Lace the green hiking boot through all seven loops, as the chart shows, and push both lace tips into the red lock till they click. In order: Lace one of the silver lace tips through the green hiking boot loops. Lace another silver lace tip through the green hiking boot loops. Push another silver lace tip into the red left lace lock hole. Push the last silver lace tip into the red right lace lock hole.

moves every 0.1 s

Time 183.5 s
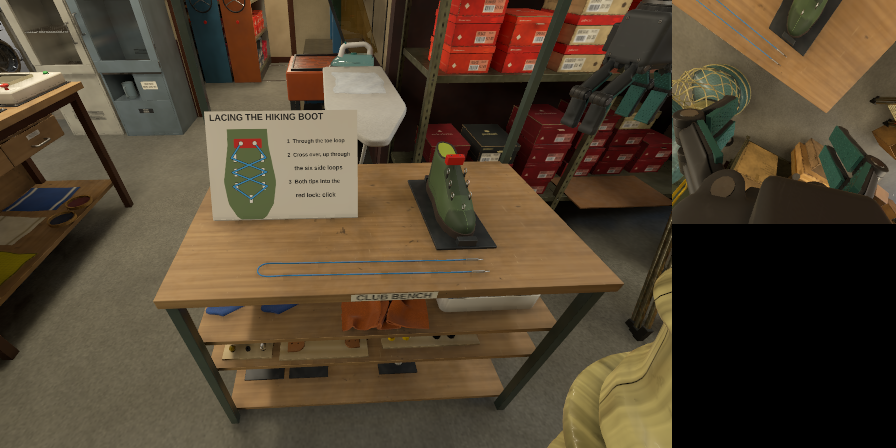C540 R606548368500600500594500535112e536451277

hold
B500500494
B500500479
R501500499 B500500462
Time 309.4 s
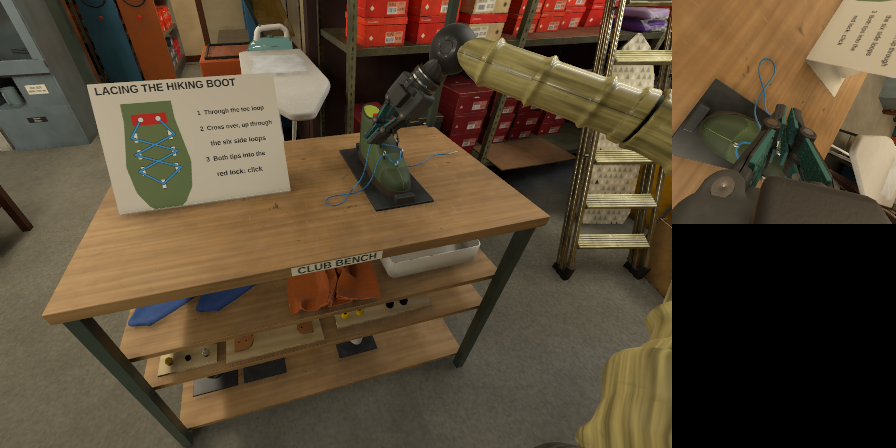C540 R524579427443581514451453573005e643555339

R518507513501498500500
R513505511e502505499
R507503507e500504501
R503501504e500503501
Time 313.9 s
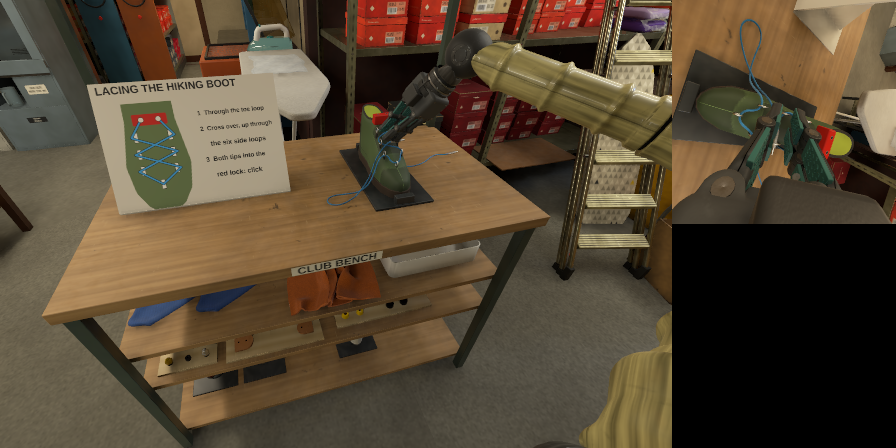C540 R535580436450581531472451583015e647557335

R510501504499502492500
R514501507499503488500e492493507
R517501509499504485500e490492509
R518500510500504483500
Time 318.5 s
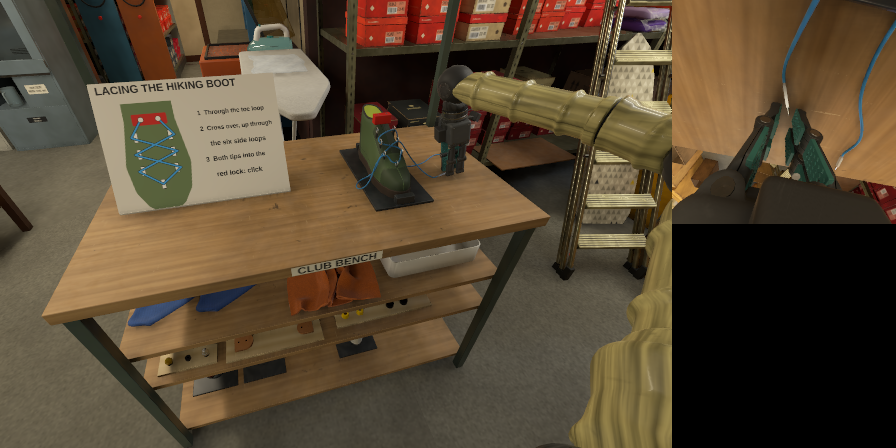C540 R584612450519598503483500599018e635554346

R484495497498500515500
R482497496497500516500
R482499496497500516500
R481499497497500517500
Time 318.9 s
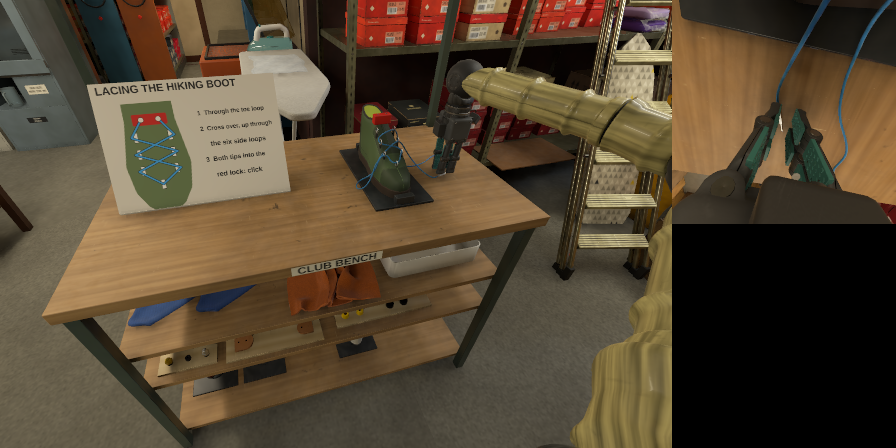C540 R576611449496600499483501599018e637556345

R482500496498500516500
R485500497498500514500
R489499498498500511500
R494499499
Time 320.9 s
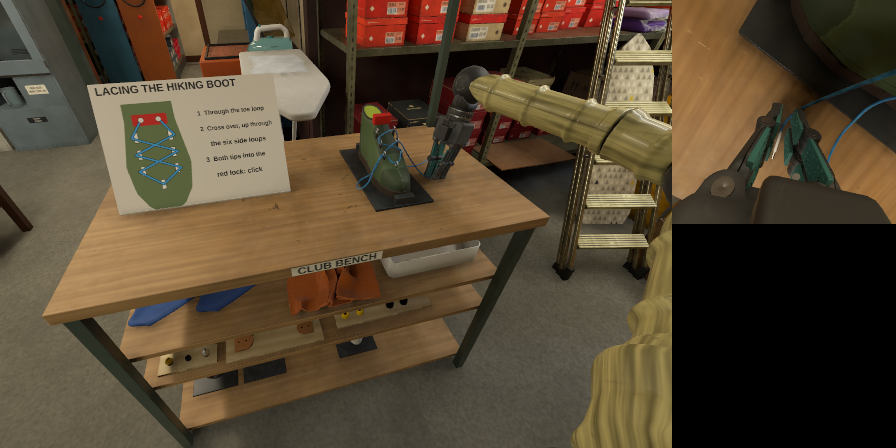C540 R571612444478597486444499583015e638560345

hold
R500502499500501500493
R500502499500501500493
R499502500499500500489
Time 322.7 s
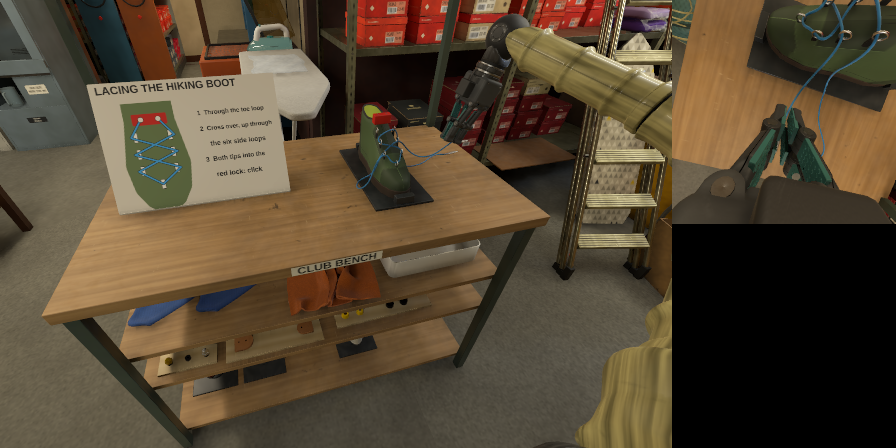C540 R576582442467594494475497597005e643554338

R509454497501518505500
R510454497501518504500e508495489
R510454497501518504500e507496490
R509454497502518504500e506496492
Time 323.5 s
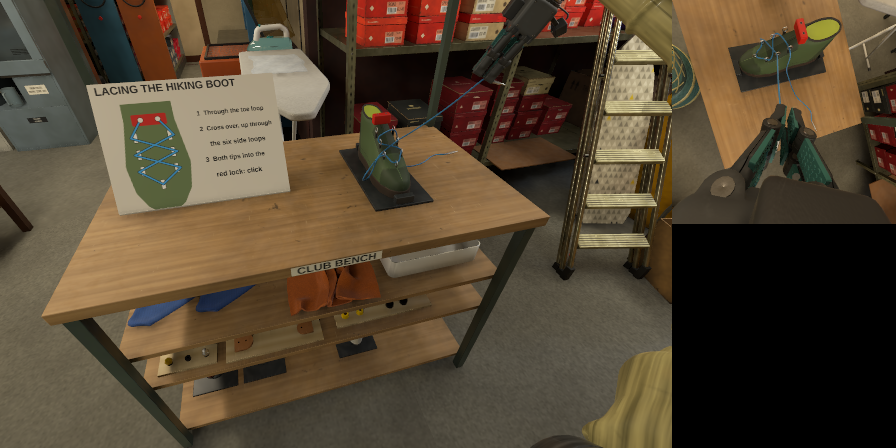C540 R585543440459589520531493595005e648548330

R509454496503518503500
R509453496503518503500
R508453496504518503500
R508454496504519502500
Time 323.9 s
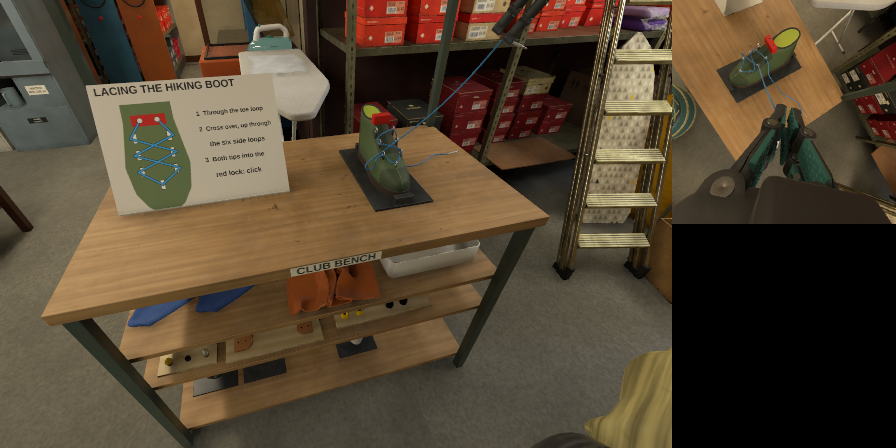C540 R589523439462586535556491582005e648542327

R509454495504519502500e497487497
R508454496504518502500e496486497
R507457496504518501500e495485498
R505466497503519501500
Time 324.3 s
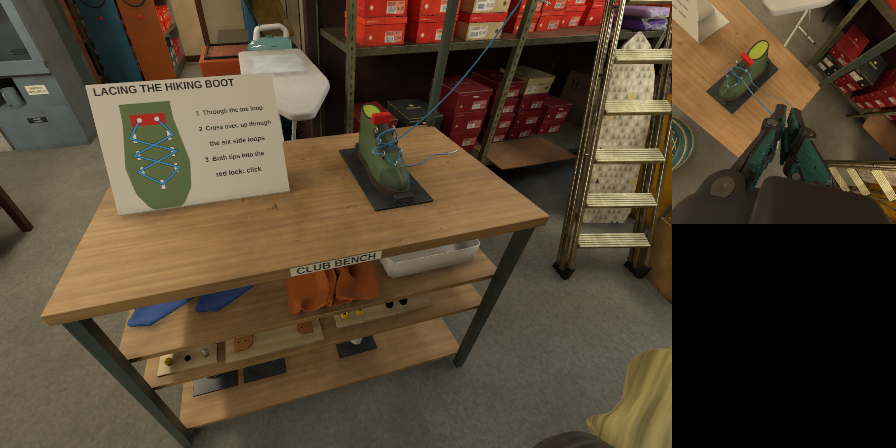C540 R594503437471582549577489563005e646535326

R501480499501519502500
R496499503499518503500
R493514505498518503500
R492523506497518504500
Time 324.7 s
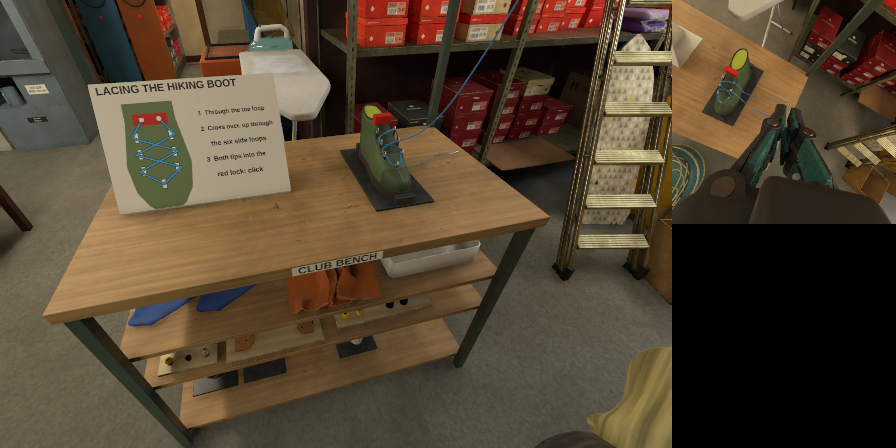C540 R593501438483582555592493540005e646533327

R489523505497518504500
R487522505497518504500
R486522504497518504500e497505507
R486523504497518505500
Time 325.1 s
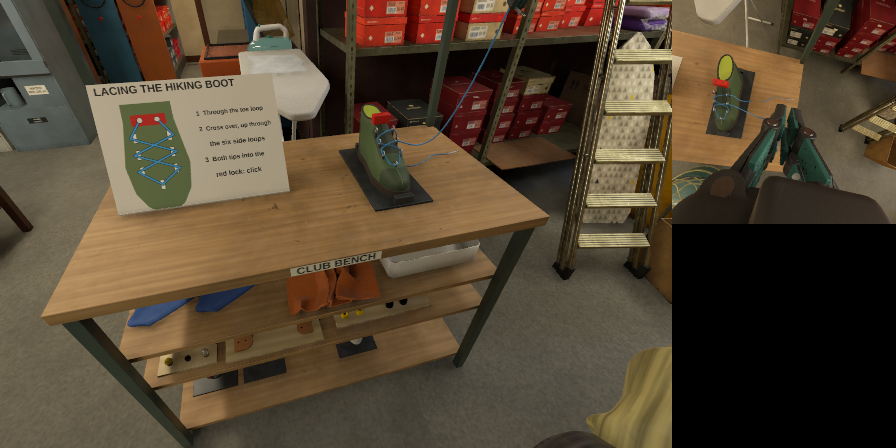C540 R588511441492583555599500513005e644534328

R487524505498518505500
R489524504499518505500
R491525504498518505500
R490525505498518506500
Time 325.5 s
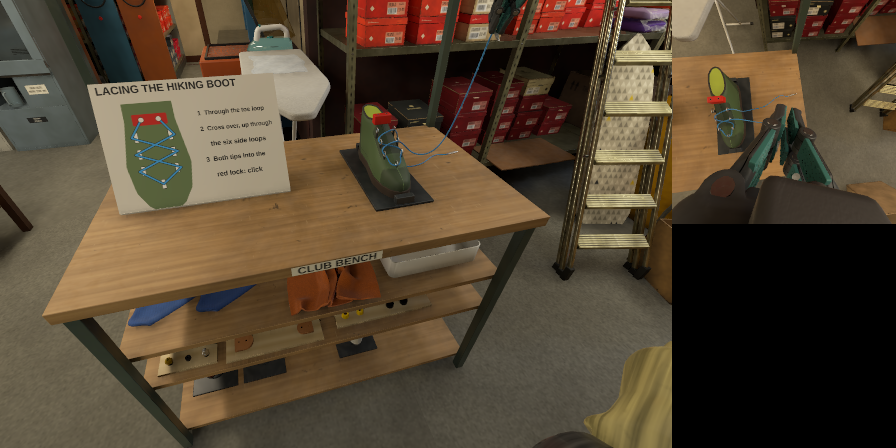C540 R584521443500584554599507489005e644536330

R488523504499518506500
R487522503500517505500
R488523503500518505500
R488524504501518505500e496505507
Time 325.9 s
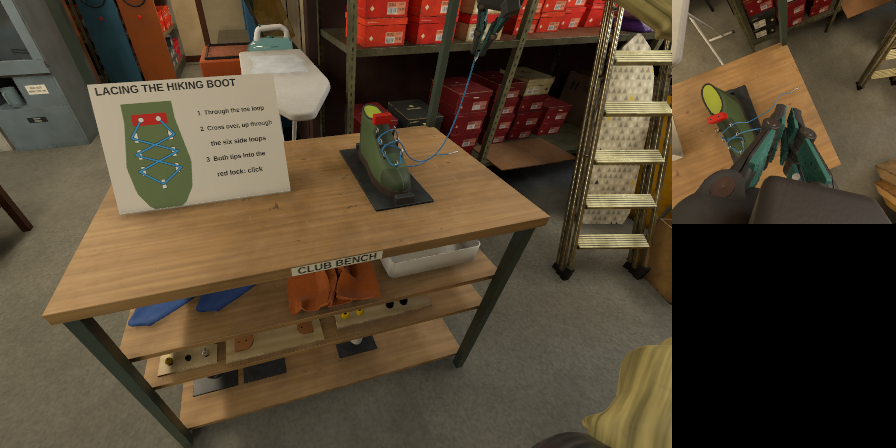C540 R579533445508585551590516460005e643536332

R488523504501518505500
R488524503501518505500
R488523503502518505500
R488523503502518505500
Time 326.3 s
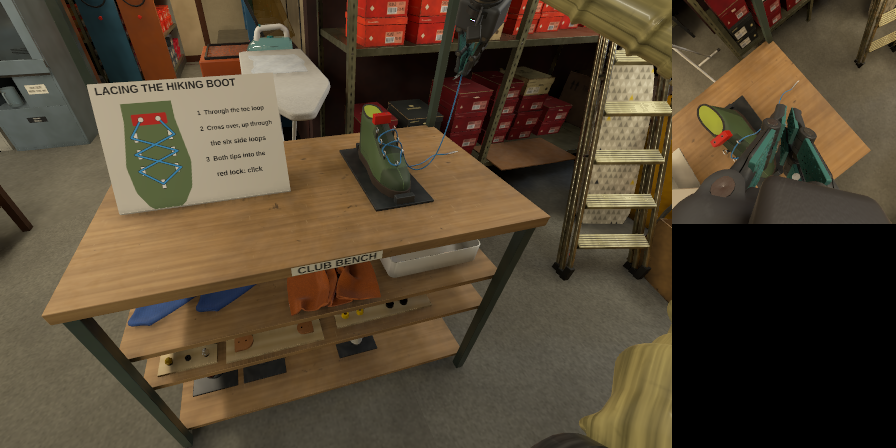C540 R574543447515585550574524437005e641537335

R488524503502518505500
R488524503503518505500
R488524502503518505500e493504509
R487523503503517504500e492504510
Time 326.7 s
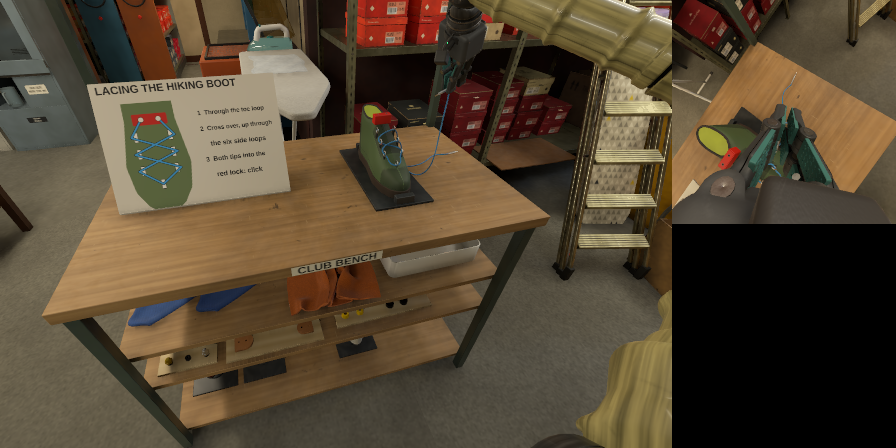C540 R569554448522585548552531421005e638538338

R486523502504517504500e491502510
R485522499504518504500e491501509
R485520495504518504500
R482518491504518503500
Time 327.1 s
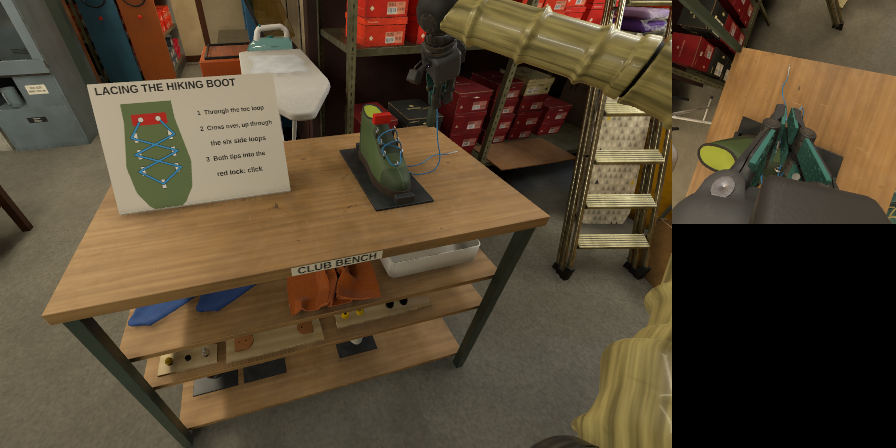C540 R563564448530584546527539412005e634539342

R481515487504518503500
R480515485505518502500
R479515486504517502500
R478513490503513502500e484499513
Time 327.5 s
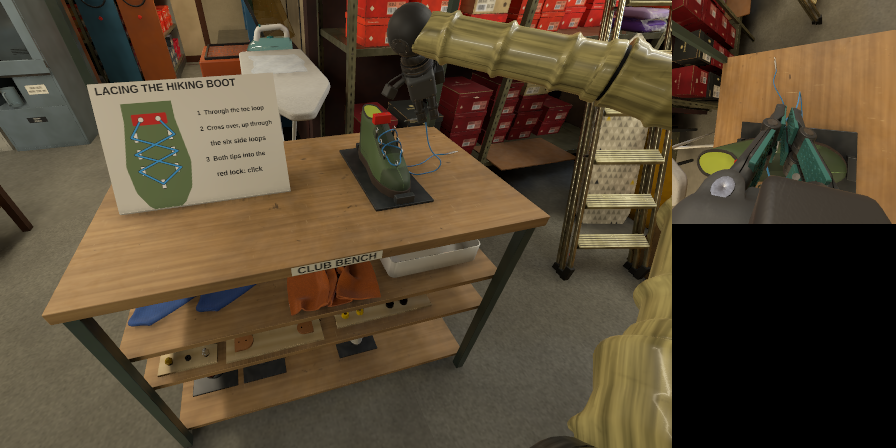C540 R555571442539582543502545411005e628537346

R477510495502509501500e483499513
R477509500502505501500e482497513
R478507503501502500500e483496511
R486503502e489498507
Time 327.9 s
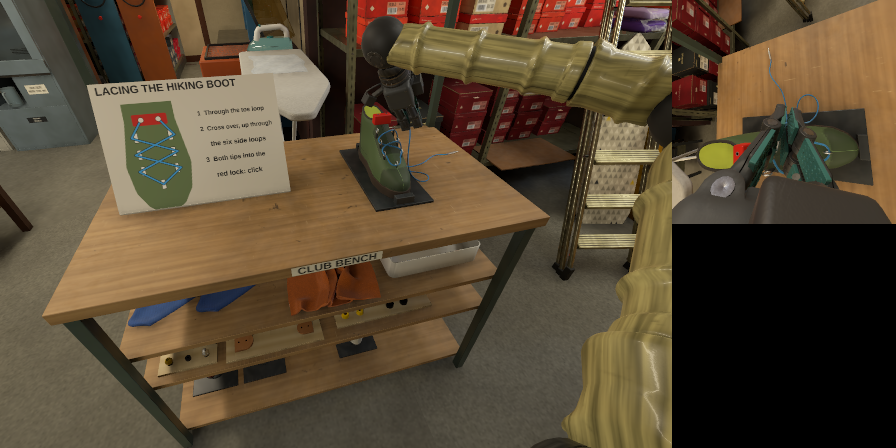C540 R546576442542581541493548412005e621536352

R495501500
hold
hold
hold
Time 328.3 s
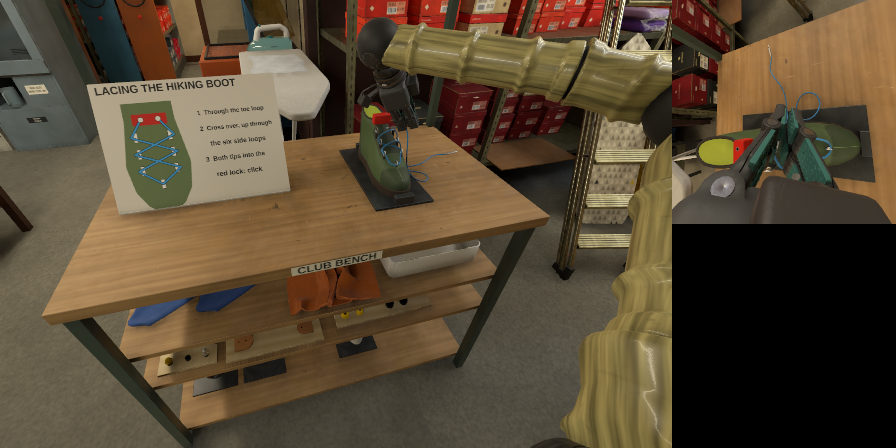C540 R544576442541581541493548412005e620536352

R495500500
R493501501
R494501501
hold
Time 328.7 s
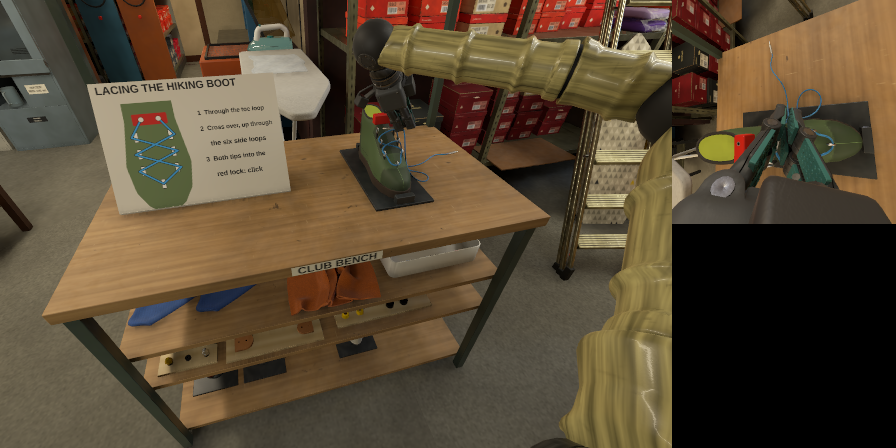C540 R543576442542581541494547412005e619535353

hold
hold
hold
hold
R498500501
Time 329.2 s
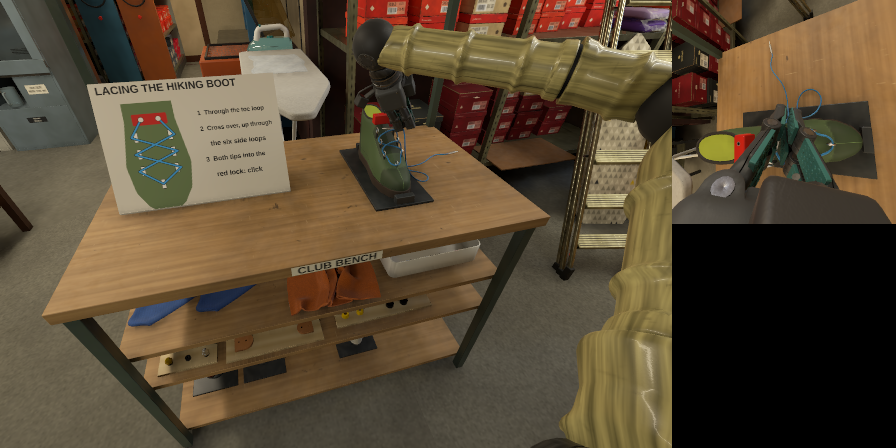C540 R542576442542581541494548412005e619535353

R497502502
R496503502
R496502502
R496502503
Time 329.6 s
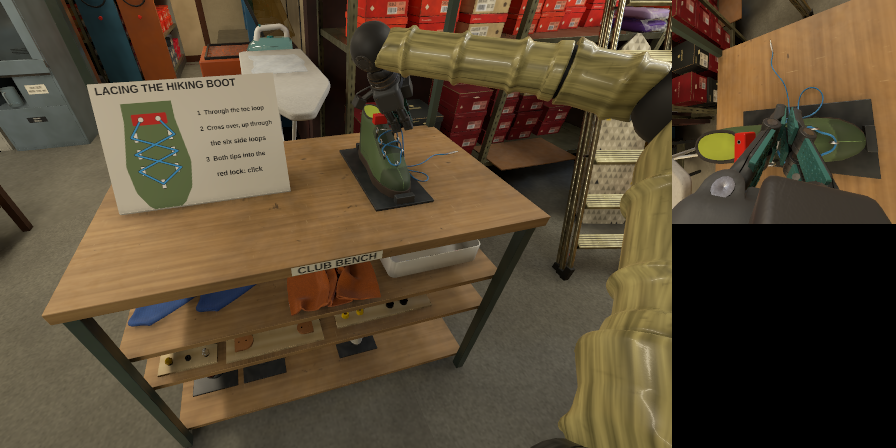C540 R541577443542581541493547412005e617535354

R495502502500499501500
R495501502500498501500
R495500501501497501500
R495501501501496501500
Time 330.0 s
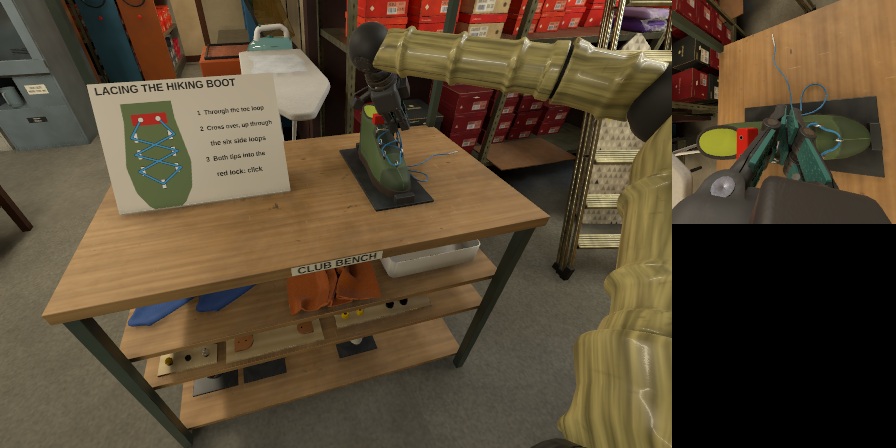C540 R540578445540582542495547412005e617535354

R495501501501496501500
R495500501500496501500
R495500501500496500500
R495500501501495500500
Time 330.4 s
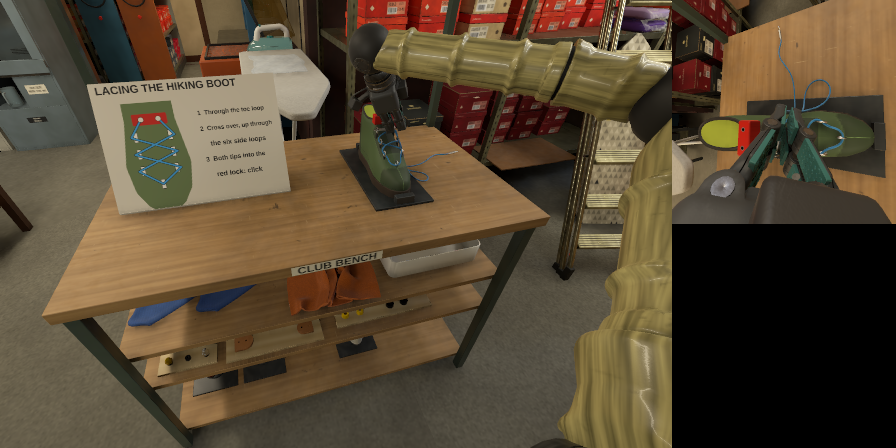C540 R537578445536582545500548412005e617536354

R495500501501494500500
R496500501501493500500
R495500502501491499500e504504499
R495500501501491498500e504504499
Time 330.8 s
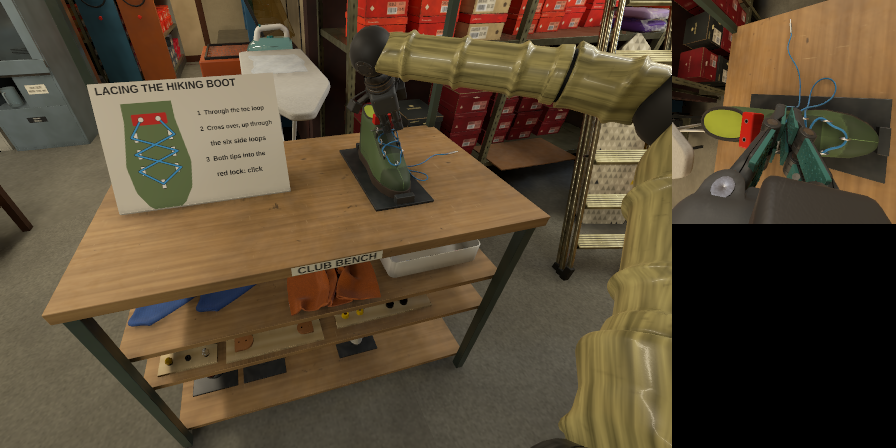C540 R535579446532581550510549414005e619537354

R496500501501491498500e504504499
R497500501500494499500
hold
hold
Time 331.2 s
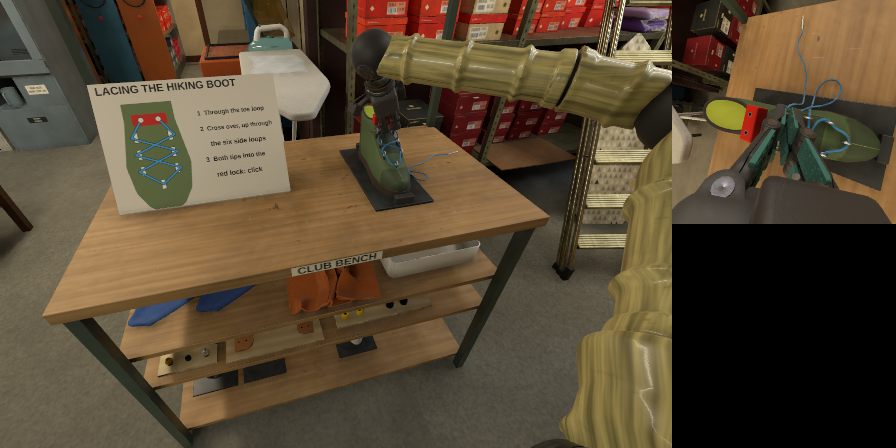C540 R534579446529580553518549415005e620538353

hold
R499499499501500500510
R499499499500500500509
R500499499500500500500
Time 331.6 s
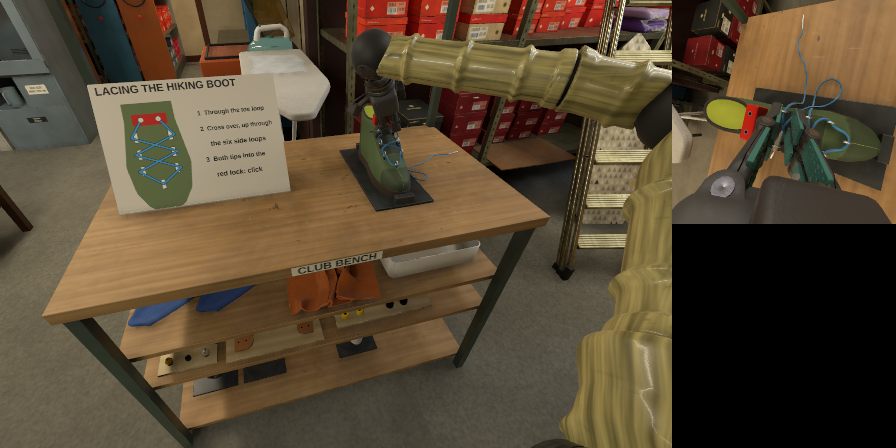C540 R534579446529580553518549415015e620538353

hold
hold
R500497498
R501493496
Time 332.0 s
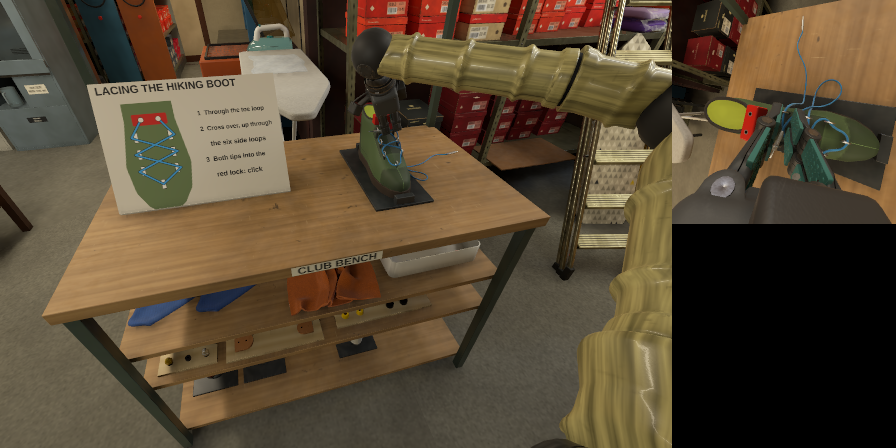C540 R534578446528580553518550415015e620538353

R502490495
R502490495
R501494497
hold
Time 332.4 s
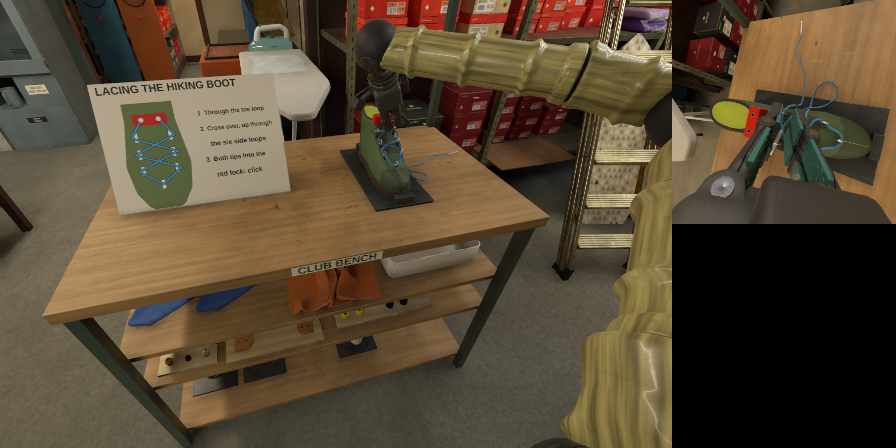C540 R535575444528580553518550415015e621536352

hold
R494500499498499503500
R488500499495498507500
R483500499493497510500
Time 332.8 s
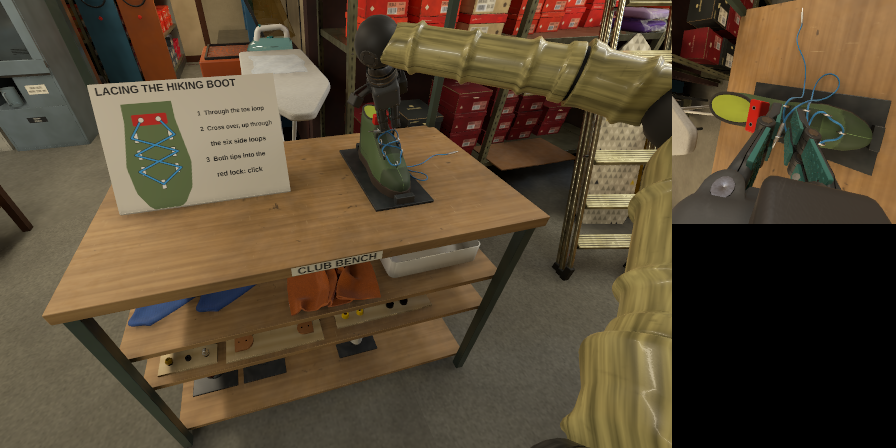C540 R532575444522584550517547413015e621537352

R480500499491496513500
R479501499491495514500
R479502499491495514500e500510504
R480503500492496514500e500511504
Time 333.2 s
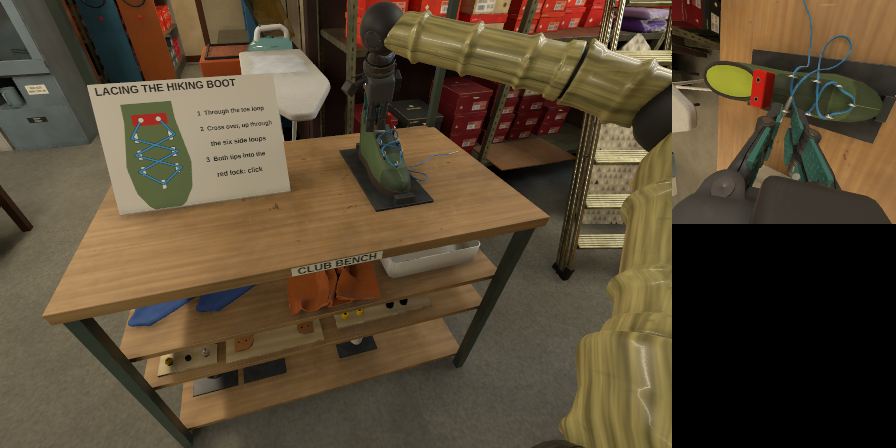C540 R524576444504592540514539409015e620539354

R482504501493497513500e499510504
R488509502495498508500e499509504
R493514504498498504500
R497514504
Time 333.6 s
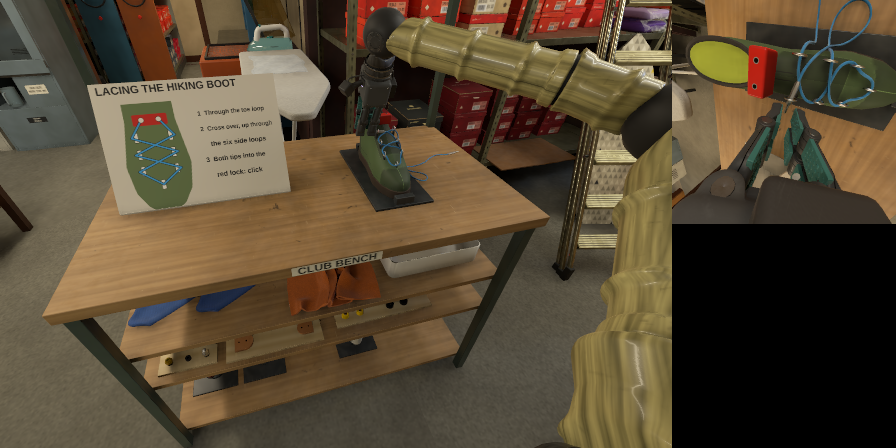C540 R519581445491594533513534407015e620543355

R499509503
R499504501
hold
hold
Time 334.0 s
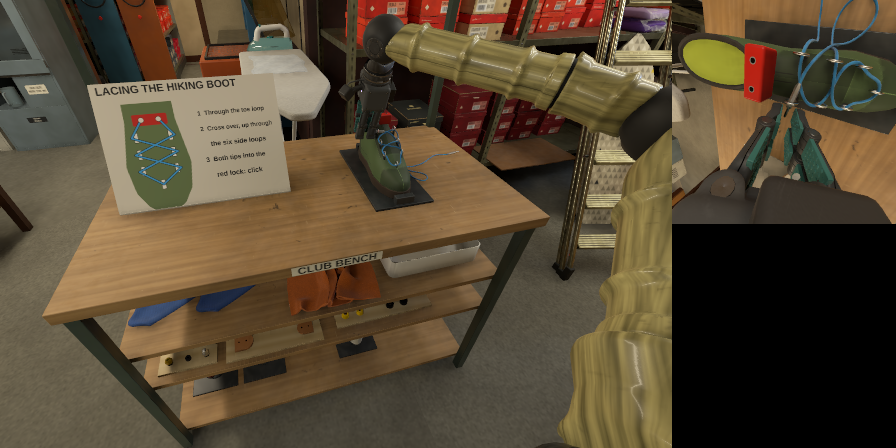C540 R518583446490594533513534407015e619543356

R500500500500500500485
hold
hold
hold
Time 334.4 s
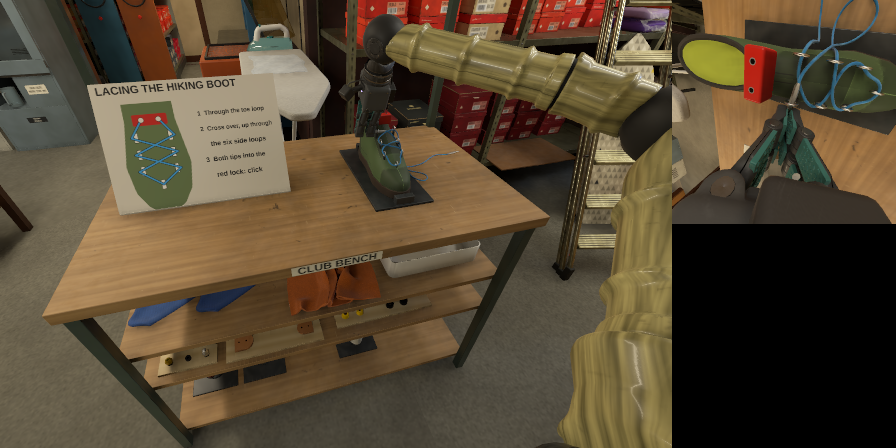C540 R518583446490594533513534407002e619543356

R499499499
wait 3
R498498499500500502500
R495497499500500504500
R492495498499499507500
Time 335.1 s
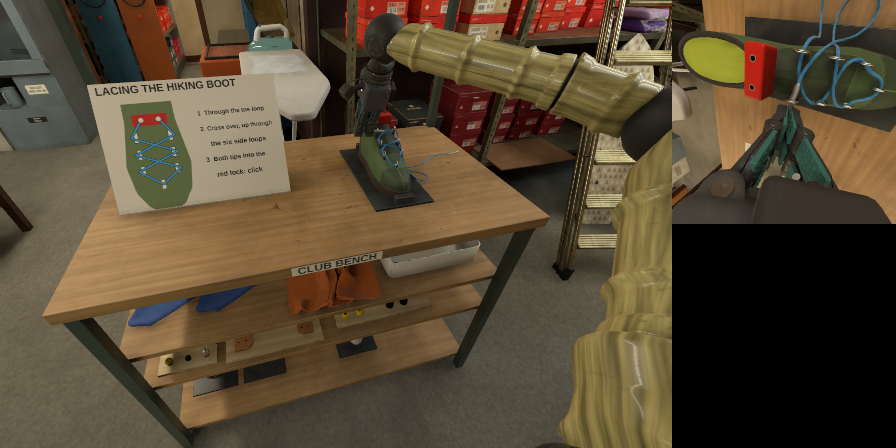C540 R518582446488594533512534407002e620544355

R489493498498499510500
R486492498499500511500
R484493498499500510500
R479494496498500507500e495503504
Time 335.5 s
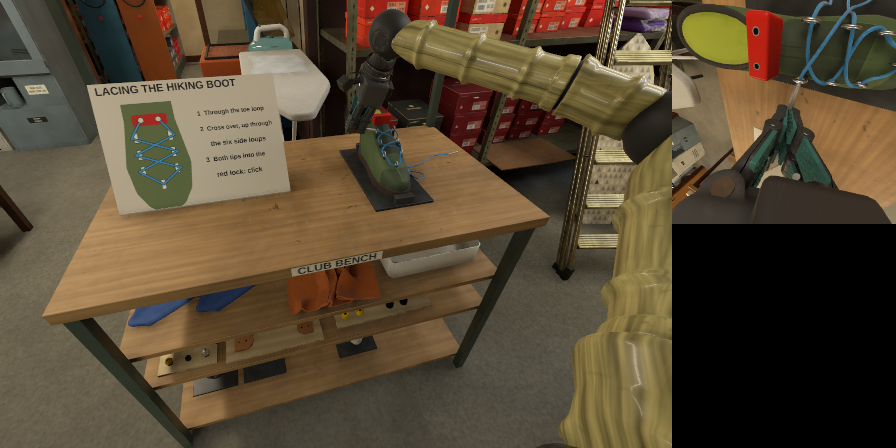C540 R512579445474592531507534406002e621545355

R474497493497499504500e489503508
R468503487494495501500
R464510481492491499500
R465521479491489498500
